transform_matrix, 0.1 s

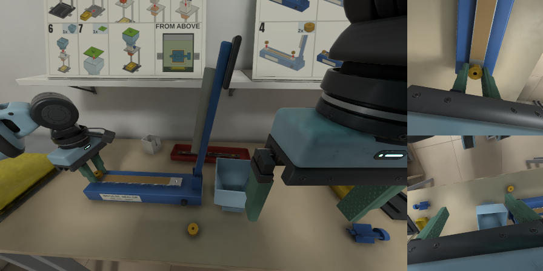R 346 -120 988, 0 0 -100, 0 100 0, 110. L 539 325 827, 1 -1 -100, -99 13 -1, 25. Base. Camera 255 0 1152, 84 0 -54, 0 -100 0
right matrix: -1.000 0.000 0.000 0.346 0.000 1.000 0.000 -0.120 0.000 0.000 -1.000 0.988; gripper: 0.110
left matrix: -0.133 -0.991 0.007 0.539 -0.991 0.133 -0.009 0.325 0.008 -0.008 -1.000 0.827; gripper: 0.025
base: 0.000 0.000 0.000

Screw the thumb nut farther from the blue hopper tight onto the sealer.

right matrix: -1.000 0.000 0.000 0.346 0.000 1.000 -0.001 -0.120 0.000 -0.001 -1.000 0.988
left matrix: -0.561 -0.828 0.012 0.539 -0.828 0.561 -0.005 0.326 -0.003 -0.013 -1.000 0.827; gripper: 0.000
